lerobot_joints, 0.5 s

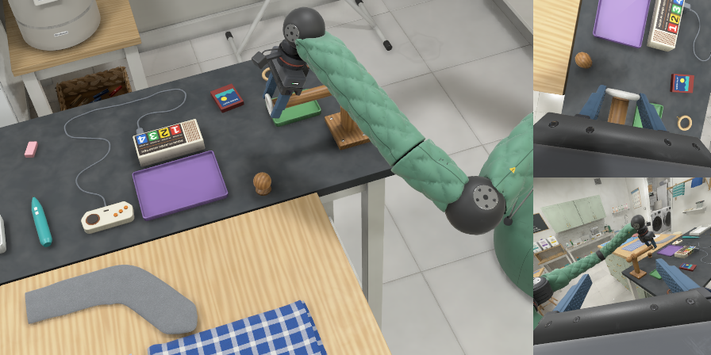R joints 59 31 -26 119 -70 59 -14, 640 -14 340, -4 100 -7, 100 4 -5, 110. L joints 72 64 -48 101 -115 103 59, 807 544 156, 36 19 -91, 54 -84 4, 54. Torso joints 519. Camera 327 1766 1384, 26 -61 -75, -95 -29 -10
{"right_j1.pos": 58.8, "right_j2.pos": 30.6, "right_j3.pos": -26.2, "right_j4.pos": 119.0, "right_j5.pos": -70.0, "right_j6.pos": 59.1, "right_j7.pos": -13.9, "right_grip.pos": 100, "left_j1.pos": 72.2, "left_j2.pos": 64.0, "left_j3.pos": -48.2, "left_j4.pos": 101.0, "left_j5.pos": -115.2, "left_j6.pos": 103.3, "left_j7.pos": 59.1, "left_grip.pos": 49, "t1.pos": 518.8}

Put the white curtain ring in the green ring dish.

{"right_j1.pos": 58.7, "right_j2.pos": 30.6, "right_j3.pos": -26.2, "right_j4.pos": 119.1, "right_j5.pos": -70.0, "right_j6.pos": 59.1, "right_j7.pos": -13.9, "right_grip.pos": 100, "left_j1.pos": 78.8, "left_j2.pos": 58.2, "left_j3.pos": -55.0, "left_j4.pos": 90.6, "left_j5.pos": -115.3, "left_j6.pos": 108.7, "left_j7.pos": 37.9, "left_grip.pos": 45, "t1.pos": 519.8}
